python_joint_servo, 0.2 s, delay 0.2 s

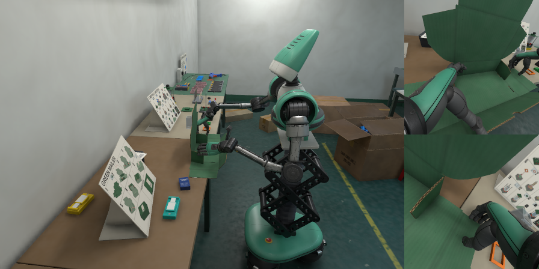R joints 39 43 -38 94 38 -70 29, 563 -242 20, -10 0 -99, 99 5 -10, 49, tips 15 15 124, 21 78 126, 4 80 126, -13 79 122, -27 80 109. L joints 0 21 -7 120 49 -57 29, 454 81 69, 2 -74 -67, -100 1 -4, 96, tips 15 36 106, 21 -129 107, 4 -130 108, -12 -130 105, -32 -127 80. Torso joints 258. Base. Camera 319 1517 824, 13 -90 -41, -99 -14 0
right.servo_j([0.687, 0.745, -0.657, 1.642, 0.661, -1.217, 0.499])
right.gripper.move(0.049)
right.move_thumb(0.015, 0.015, 0.124)
right.move_index(0.021, 0.078, 0.126)
right.move_middle(0.004, 0.080, 0.126)
right.move_ring(-0.013, 0.079, 0.122)
right.move_little(-0.027, 0.080, 0.109)
left.servo_j([-0.001, 0.361, -0.126, 2.097, 0.849, -0.988, 0.500])
left.gripper.move(0.096)
left.move_thumb(0.015, 0.036, 0.106)
left.move_index(0.021, -0.129, 0.107)
left.move_middle(0.004, -0.130, 0.108)
left.move_ring(-0.012, -0.130, 0.105)
left.move_little(-0.032, -0.127, 0.080)
torso.move(0.258)
base.move(0.000, 0.000, 0.000)

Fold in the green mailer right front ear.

right.servo_j([0.645, 0.769, -0.649, 1.703, 0.634, -1.244, 0.572])
right.gripper.move(0.046)
right.move_index(0.021, 0.077, 0.126)
right.move_middle(0.004, 0.075, 0.125)
left.servo_j([0.003, 0.359, -0.127, 2.087, 0.857, -0.996, 0.507])
left.move_index(0.022, -0.129, 0.107)
left.move_ring(-0.017, -0.131, 0.105)
left.move_little(-0.032, -0.127, 0.079)
